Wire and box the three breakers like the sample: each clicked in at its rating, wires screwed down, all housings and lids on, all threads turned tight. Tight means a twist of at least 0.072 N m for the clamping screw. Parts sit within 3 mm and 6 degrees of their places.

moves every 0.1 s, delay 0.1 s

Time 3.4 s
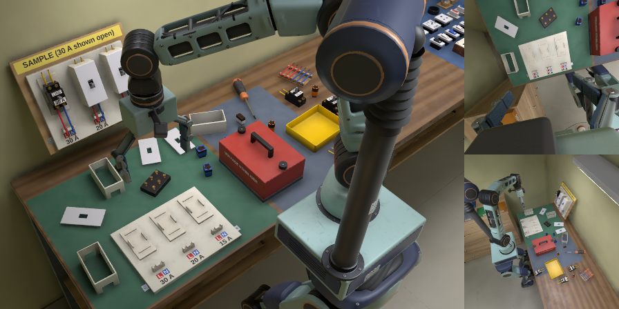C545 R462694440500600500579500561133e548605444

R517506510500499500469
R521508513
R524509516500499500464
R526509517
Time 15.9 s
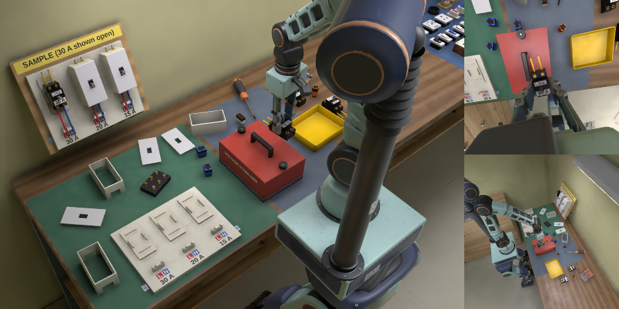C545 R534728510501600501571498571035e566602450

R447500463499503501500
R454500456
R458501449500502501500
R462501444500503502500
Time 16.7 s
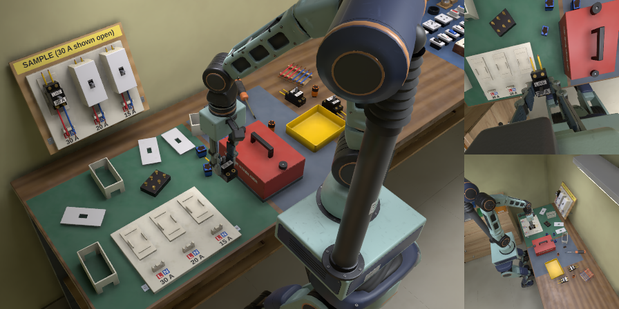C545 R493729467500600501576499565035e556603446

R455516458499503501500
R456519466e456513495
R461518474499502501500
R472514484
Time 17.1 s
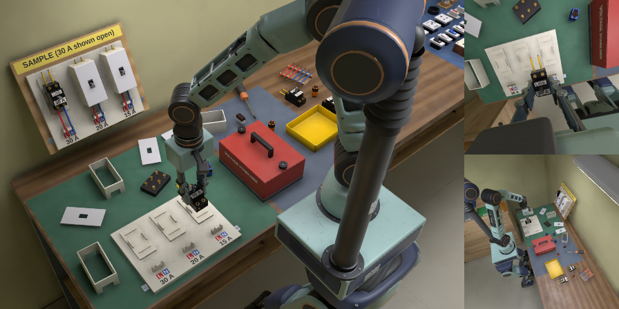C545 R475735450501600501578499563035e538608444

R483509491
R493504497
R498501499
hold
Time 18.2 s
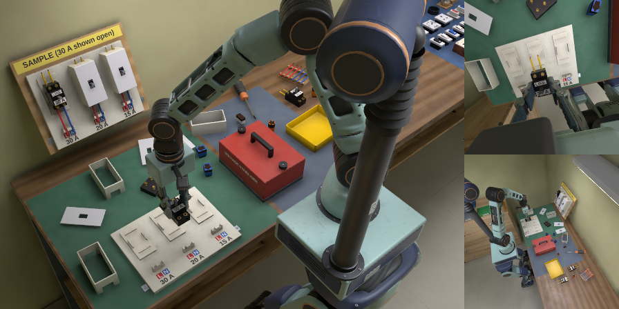C545 R467739446500600500579500562035e533610444

R457508496
R453518495
R456527495
R468531497
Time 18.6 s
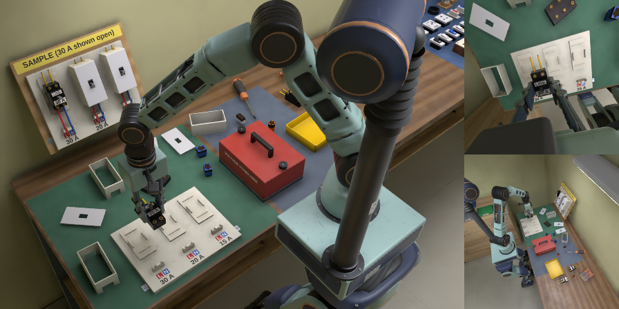C545 R451743445501600500579499562035e519618444

R481531498
R492523499
R498513500
R500505501
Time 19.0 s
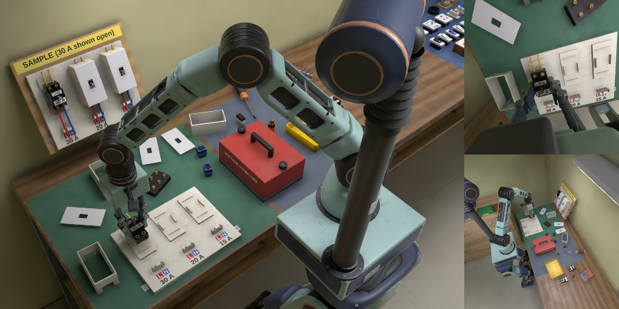C545 R441755444500600500579500562035e508628444

hold
R501500500
hold
hold
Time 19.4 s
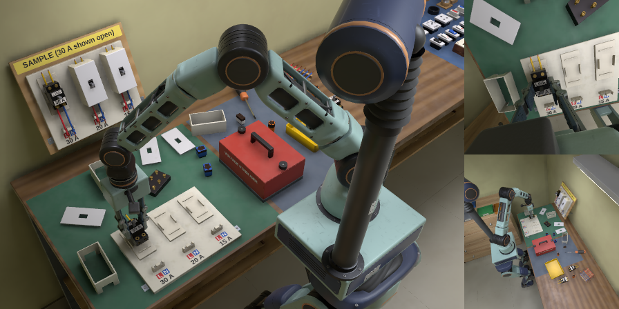C545 R441757444500600500579500562035e507629444

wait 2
R500503499
R500506499
R500510499
R501512500
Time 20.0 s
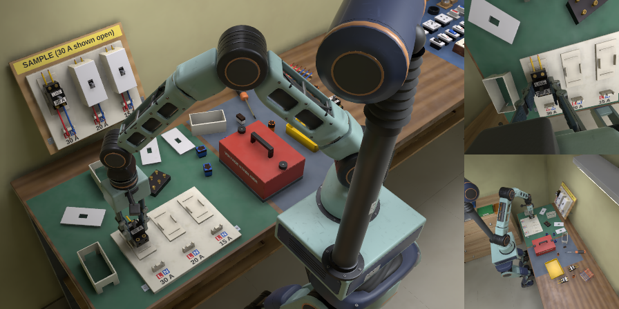C545 R441758444500600500579500562035e506630444

R500511500
R500509500
R500508500
R500509500
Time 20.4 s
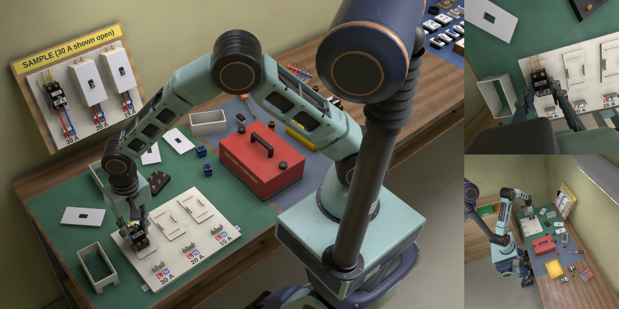C545 R441763444500600500579500562035e504631444

R500513500
R500516500500500500500
R501517500
R501519500
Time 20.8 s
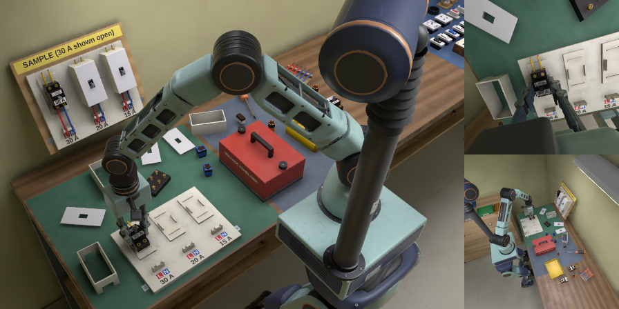C545 R441763444499600500579501562035e504632444

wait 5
R500517500
R500514500
R500509500
R500503500
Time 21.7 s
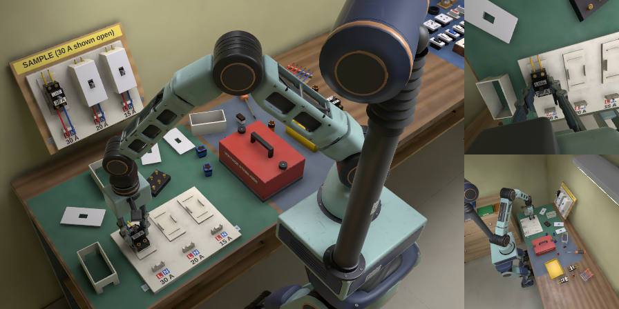C545 R441763444499600500579501562035e504632444

R500500500
R500498500
hold
R500497500
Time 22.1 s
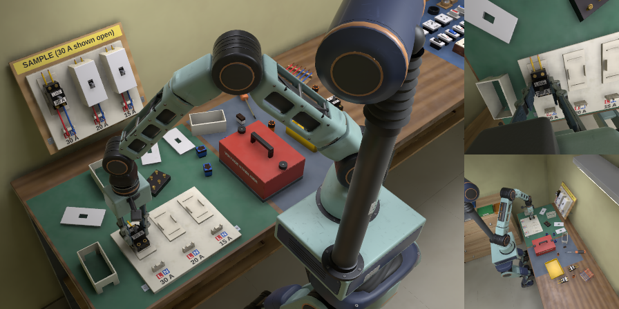C545 R441763444499600500579501562035e505631444

hold
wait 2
R500498500500500500521
hold
hold
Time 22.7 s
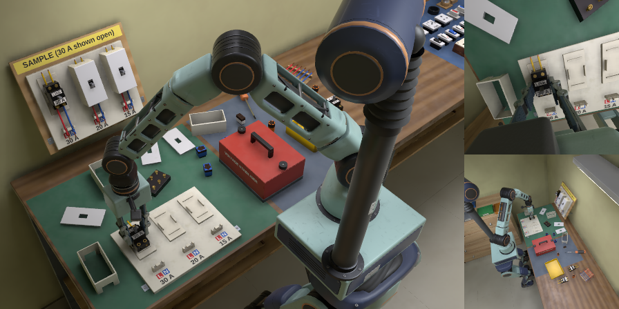C545 R441762444499600500579501562046e505631444

hold
R501501500
hold
hold
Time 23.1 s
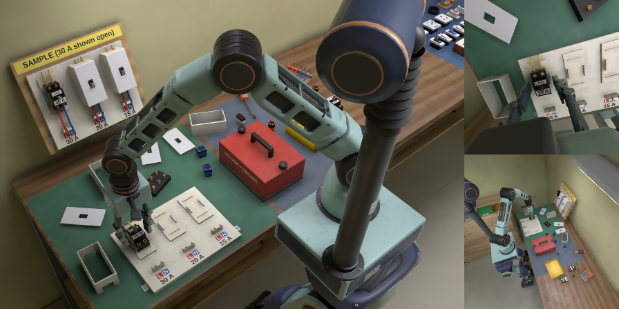C545 R441762444499600500579501562056e505631444

hold
R500497500
R500493500
R500484500
R500475500
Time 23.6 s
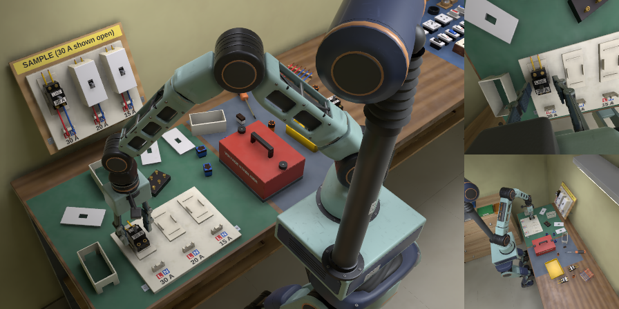C545 R441760444499600500579501562056e505630444

R504466504
R508461510
R516460521
R524464531500499500503
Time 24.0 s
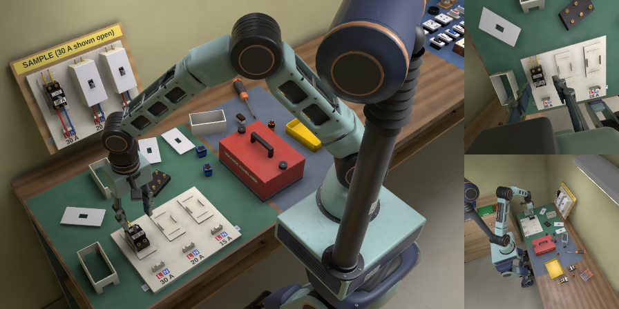C545 R445743448499600500579501562056e516620445

R533473542500499499503
R538481548500499499500
R541488552
R542493553500499499500
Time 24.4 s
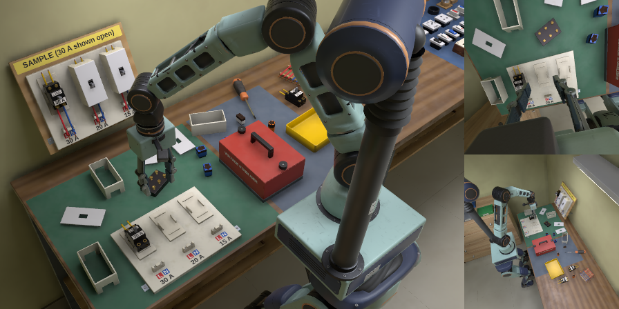C545 R460733468499600500578501563059e531612452

R543497555
R543499555500499499500
R542500554
R542500554501499499500
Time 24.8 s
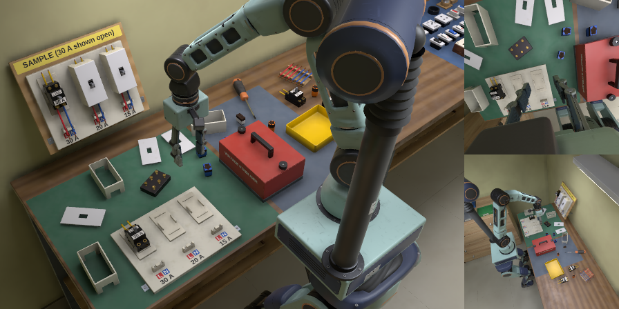C545 R477732489499600499577501564059e538609457

R543500555
R543500555
R543501554500499500500
R543501554
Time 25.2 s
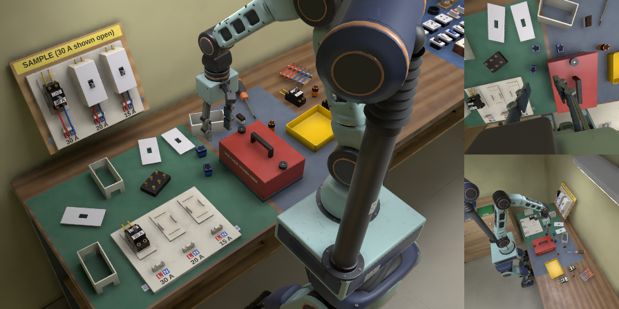C545 R498733516499600500576501565059e545609465

R542500554501499499500
R542500555501499499500
R542500554
R543500554501499499500
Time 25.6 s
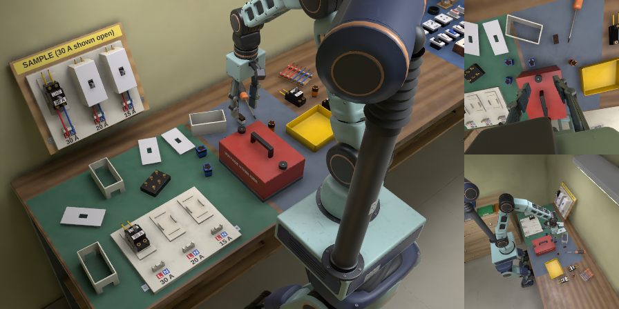C545 R516733539499600499575501566059e548612475

R543500555
R542501554500499500500
R542502554
R542504554501499500500
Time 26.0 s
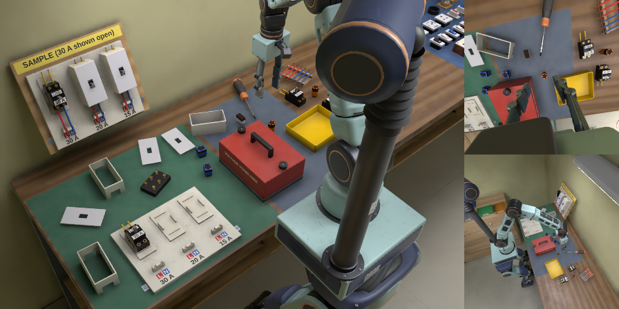C545 R534733563499600499574501567059e551618490

R542508553
R540513551501499499500e508528537
R536516546e508530534
R530517540e510529530
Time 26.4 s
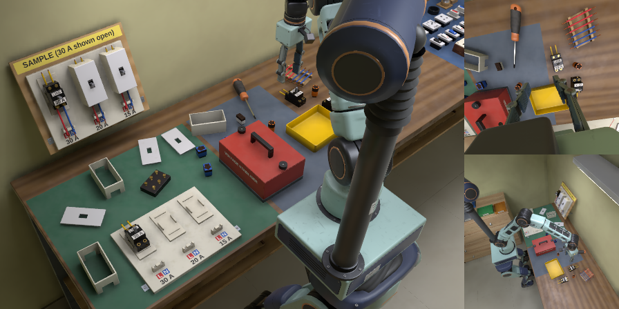C545 R552738585500600499573501568059e555630506

R521513527e509521520
R512508517501499500500e505513512
R504503508
hold
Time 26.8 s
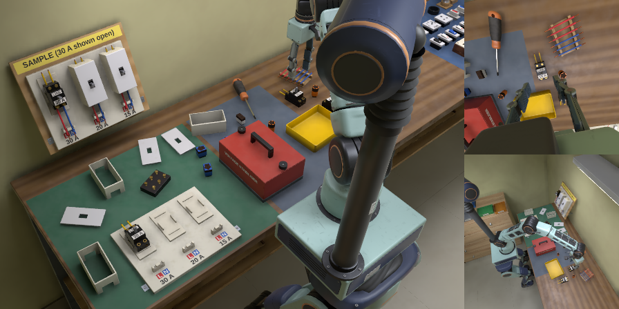C545 R558742594500600499572501569059e558637513

hold
hold
hold
hold
hold
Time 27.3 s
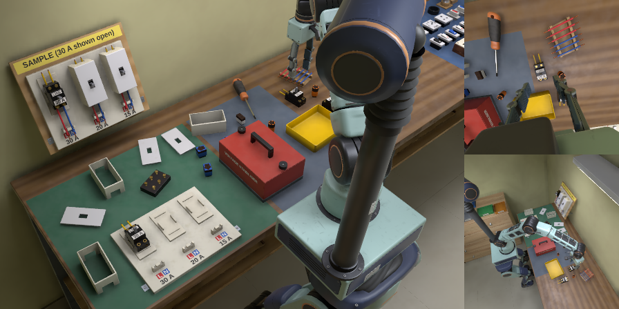C545 R558742594500600500572500569059e558637513

R500506500
R500512500
R499520500
R499526500500499500500
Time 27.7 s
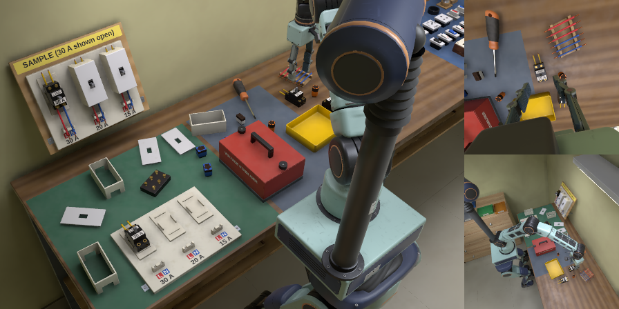C545 R558747594500600500572500569059e558639514

R499529500
R500529500
R500528500
R500526500
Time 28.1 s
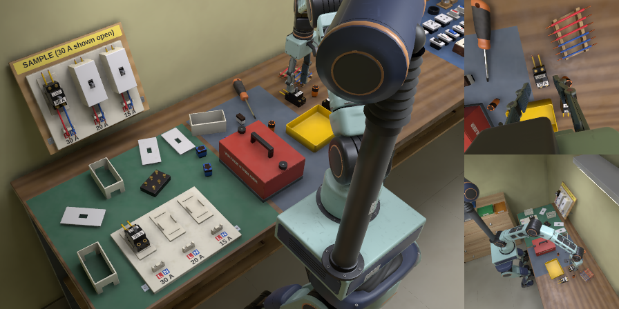C545 R558758594500600500572500570059e558643517

R500521500
R500516499
R500510500
R500506500
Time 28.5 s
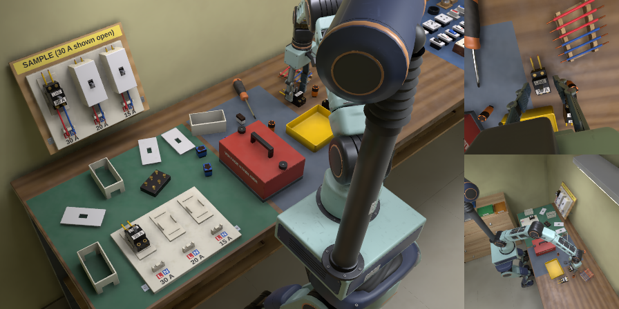C545 R558767594500600500572500570059e557649520

hold
hold
R499500500500500500460
R499500500500500500460
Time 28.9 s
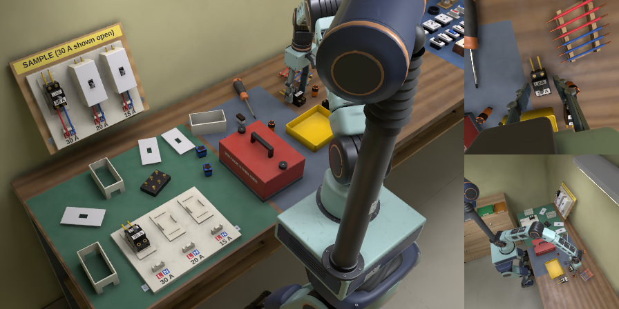C545 R558767594500600500572500570058e557649520

R500500500500500500460
R500500500500500500460
R500500500500500500464
R500500500
